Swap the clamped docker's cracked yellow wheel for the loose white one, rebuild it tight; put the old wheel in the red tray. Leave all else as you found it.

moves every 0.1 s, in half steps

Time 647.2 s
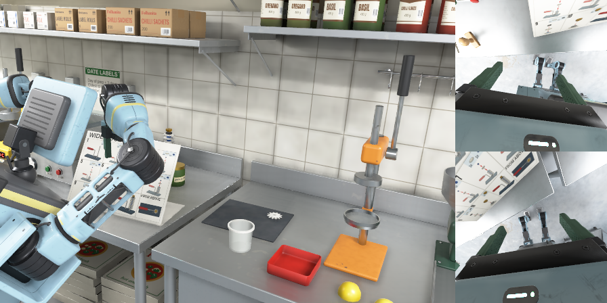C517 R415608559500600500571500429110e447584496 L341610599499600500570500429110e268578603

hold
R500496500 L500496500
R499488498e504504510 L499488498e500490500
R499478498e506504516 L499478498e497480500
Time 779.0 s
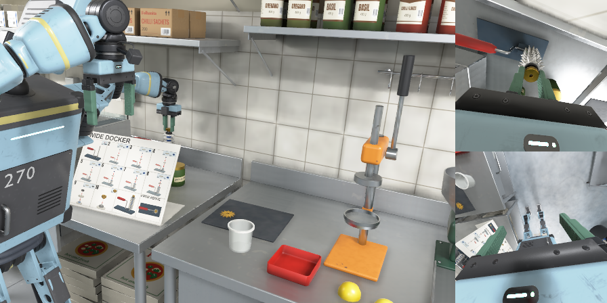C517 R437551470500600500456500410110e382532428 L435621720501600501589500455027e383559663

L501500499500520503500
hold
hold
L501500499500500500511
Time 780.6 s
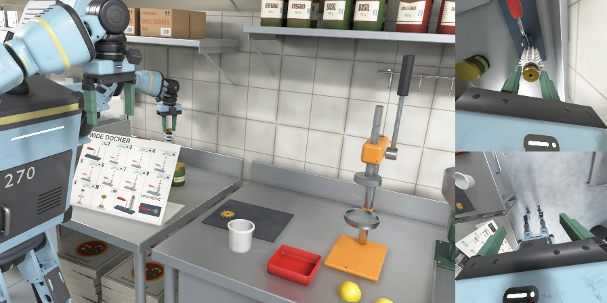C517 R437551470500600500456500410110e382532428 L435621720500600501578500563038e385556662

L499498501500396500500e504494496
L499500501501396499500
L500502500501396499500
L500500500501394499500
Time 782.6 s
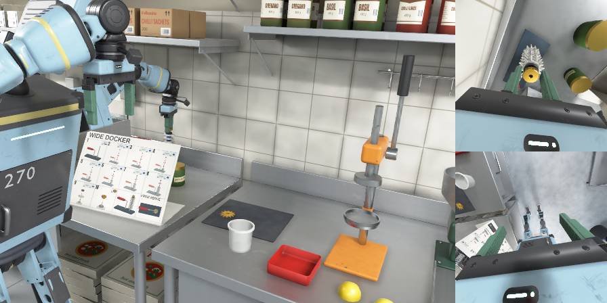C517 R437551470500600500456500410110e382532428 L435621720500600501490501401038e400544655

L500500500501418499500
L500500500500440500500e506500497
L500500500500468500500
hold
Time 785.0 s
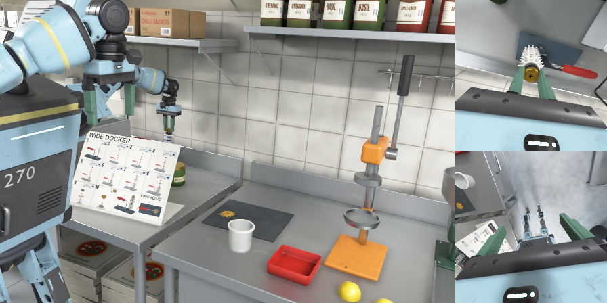C517 R437551470500600500456500410110e382532428 L435621720501600501414500551027e390549660

L501500499500606503500
L501500499500606503500
L501500499500604503500
L501500499500606503500
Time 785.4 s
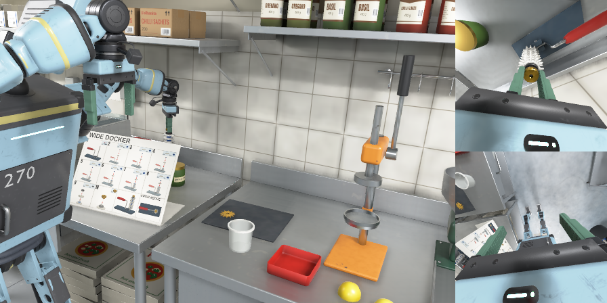C517 R437551470500600500456500410110e382532428 L435621720500600501475499597027e388552661

L501500499499604501500
L501500499499604501500e490520507
L501500499499606501500
L501500499499606501500
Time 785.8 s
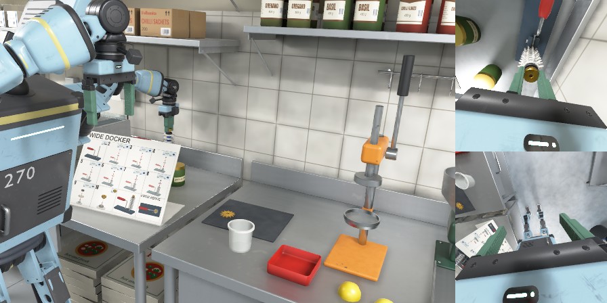C517 R436551470500600500456500410110e382532428 L435621720500600501551499586027e386555662

L501500499499604501500
L501500499497606503500
L501500499497604503500
L501500499499606501500
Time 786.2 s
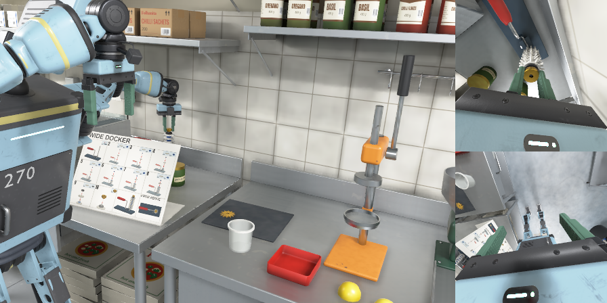C517 R437551470500600500456500410110e382532428 L435621720500600500597499525027e385557663

L501500499499604501500
L501500499500602503500
L501500499500584503500e499514504
L501500499500560503500
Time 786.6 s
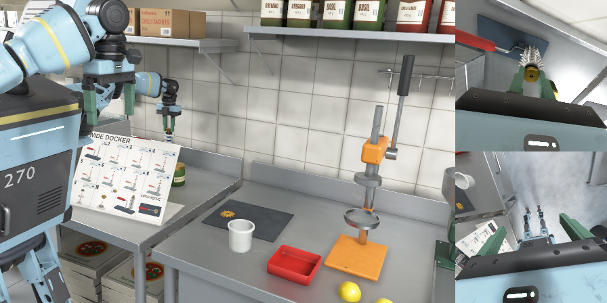C517 R437551470500600500456500410110e382532428 L435621720501600501591500459027e383559663

L501500499499532501500
L501500499499512501500
hold
hold
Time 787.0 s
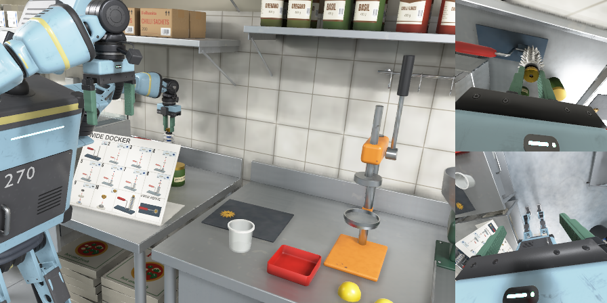C517 R437551470500600500456500410110e382532428 L435621720500600500587500450027e383560663

L501500499501498501511
hold
hold
L500500500499500501500
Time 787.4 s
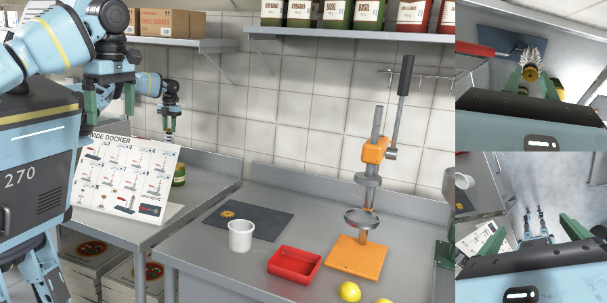C517 R437551469500600500456500410110e382532428 L435621720500600501587501451038e383560663

L500500500499496501500
L500502500500478500500
L500500500501456499500
L499500501501428499500
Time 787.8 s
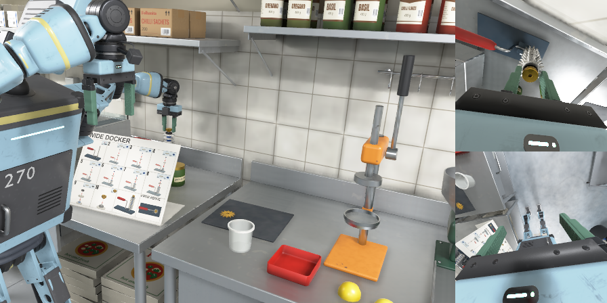C517 R437551470500600500456500410110e382532428 L435621720500600501596500472038e384560663

L499500501501406499500
L500500500501396499500
L500500500501394499500
L500500500501396499500
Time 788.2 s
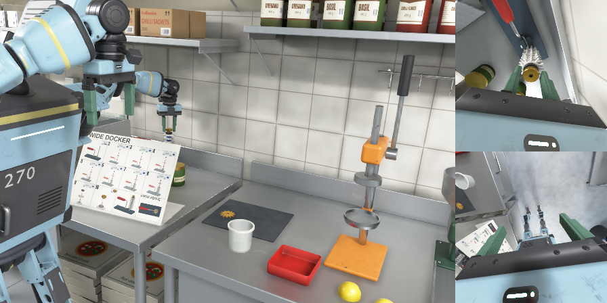C517 R437551470500600500456500410110e382532428 L435622720500600501588500547038e385557662

L500500500500396497500e504494499
L500500500500396497500
L500500500501394499500
L499500501500396500500
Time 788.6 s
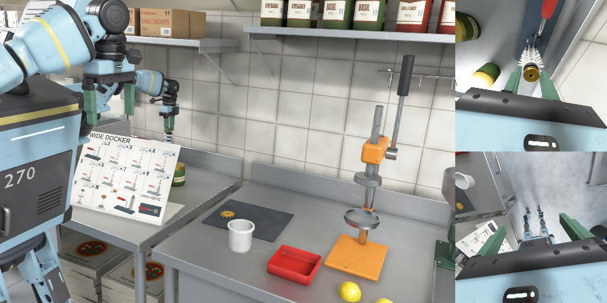C517 R437551470500600500456500410110e382532428 L435622720500600501529499596038e386555662

L500500500500396500500
L500500500501396499500
L500500500501394499500e504490496
L500498500501394499500
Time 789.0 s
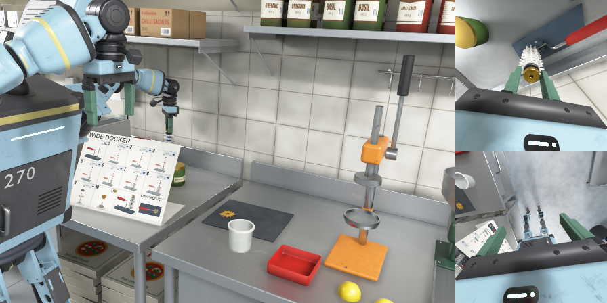C517 R437551470500600500456500410110e382532428 L435621720500600500453500588038e388552661

L500500500501396499500
L499500501500396500500
L500500500500396500500
L500500500501396499500
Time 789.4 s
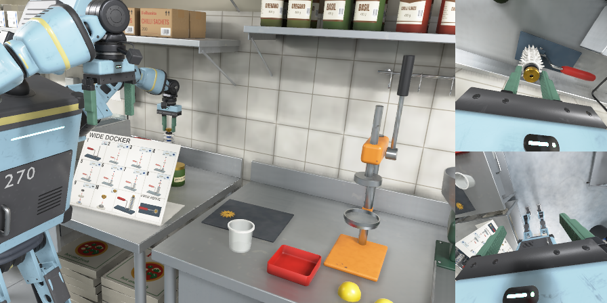C517 R437551470500600500456500410110e382532428 L435622720500600500404500530038e391550660

L499500499501396499500
L499500499500394500500
L500500500500396500500
L501500501501396499500e511492494
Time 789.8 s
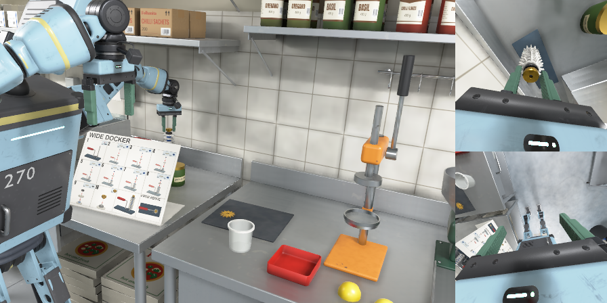C517 R437551470500600500456500410110e382532428 L435621720500600500412500453038e395547658

L500500500501396499500
L499500499501396499500
L499500501500394500500
L500500500500394500500
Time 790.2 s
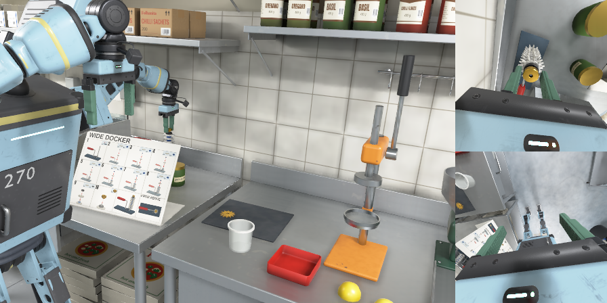C517 R437551470500600500456500410110e382532428 L435621720500600500471500404038e398545656

L500500500500398500500
L500500500501418499500
L500500500501442499500
L500500500500468500500
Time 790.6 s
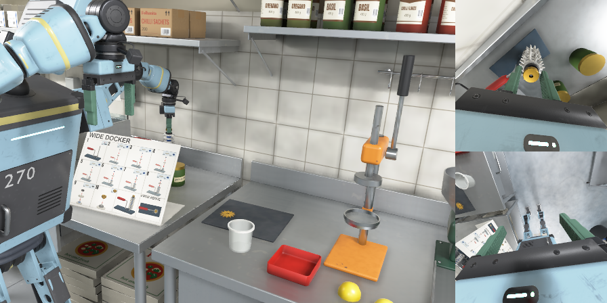C517 R437551470500600500456500410110e382532428 L435621720500600501525501403038e402543654

L500500500
hold
L500500500500502500462
hold
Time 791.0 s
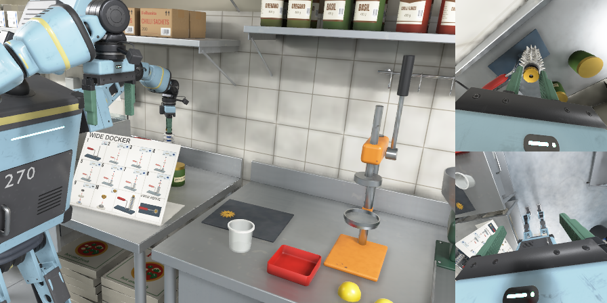C517 R437551470500600500456500410110e382532428 L435622720500600500527500404028e402543654

L500500500500500500500
hold
L500500500500504500500
L500500500500522500500
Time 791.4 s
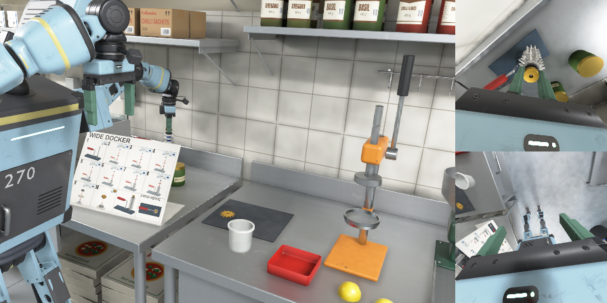C517 R437551470500600500456500410110e382532428 L435622720500600500526500403027e402543654

L500500500500544500500
L500500500499572501500e480506508
L500500500499594501500
L500500500499604501500
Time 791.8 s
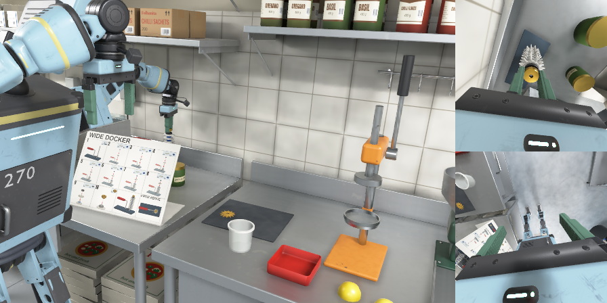C517 R437551470500600500456500410110e382532428 L435622720500600501467501406027e399544656

L500500500499604501500
L501500499499604501500
L501500499499604501500
L501500499499606501500
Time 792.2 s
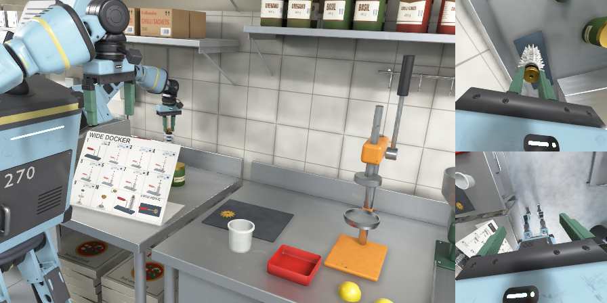C517 R436551470500600500456500410110e382532428 L435622720500600501410501457027e395546658

L501500499497606503500
L501500499497604503500e484520510
L501500499499604501500
L501500499499604501500
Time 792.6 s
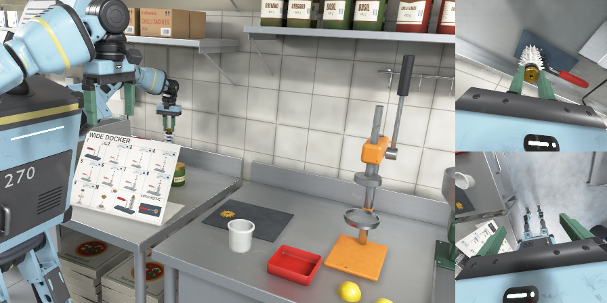C517 R437551470500600500456500410110e382532428 L435622720501600500406500533027e391549659

L501500499499604501500
L501500499500606503500
L501500499500606503500
L501500499499606501500
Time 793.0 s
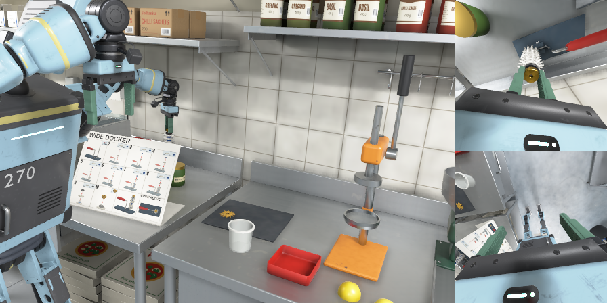C517 R437551470500600500456500410110e382532428 L435622720500600500457500590027e389551661

L501500499499604501500
L501500499499604501500
L501500499499604501500e489518506
L501500499499604501500
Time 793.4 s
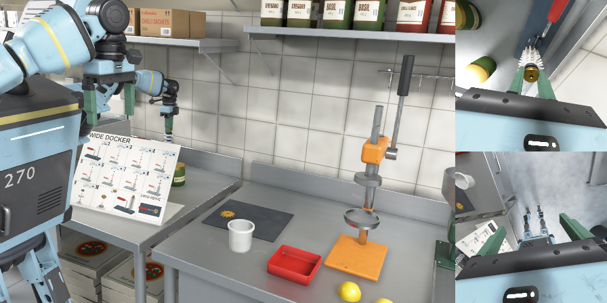C517 R437551470500600500456500410110e382532428 L435622720500600501533499594027e386554662

L501500499499606501500
L501500499499606501500
L501500499499606501500
L501500499499606501500
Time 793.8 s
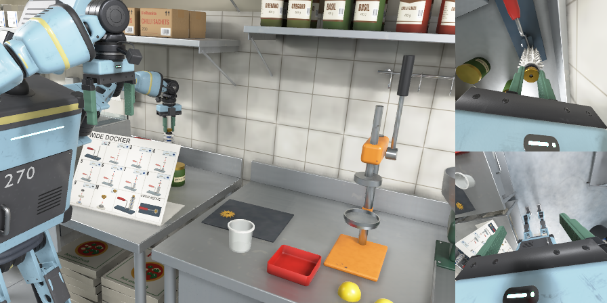C517 R436551470500600500456500410110e382532428 L435622720501600501590499543027e385557663

L501500499499606504500
L501500499499604504500
L501500499499602501500e497518506
L501500499499584501500
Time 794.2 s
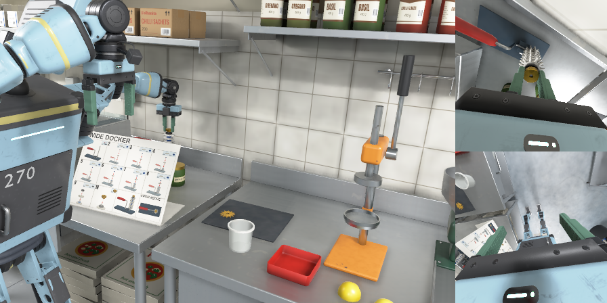C517 R437551470500600500456500410110e382532428 L435622720501600501595500469027e383559663

L501500499499560501500
L501500499499532501500
hold
hold
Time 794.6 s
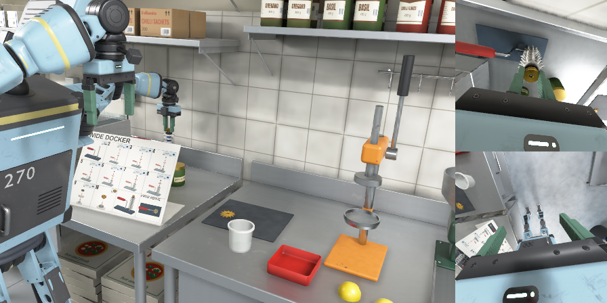C517 R437551470500600500456500410110e382532428 L435622720500600500587500451027e383560663

L501500499500500503511
hold
hold
L500500500500498500500
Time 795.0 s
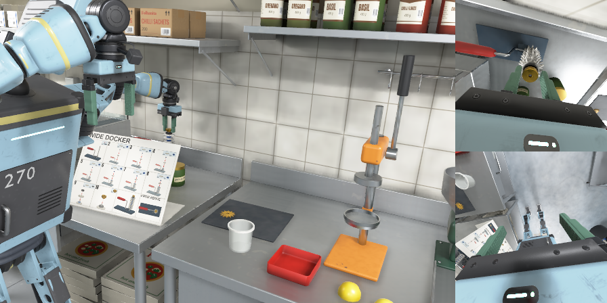C517 R437551470500600500456500410110e382532428 L435622720499600500587501450038e384560663

L500500500500496500500
L500500500500478500500
L500500500501454499500
L500500500501428499500
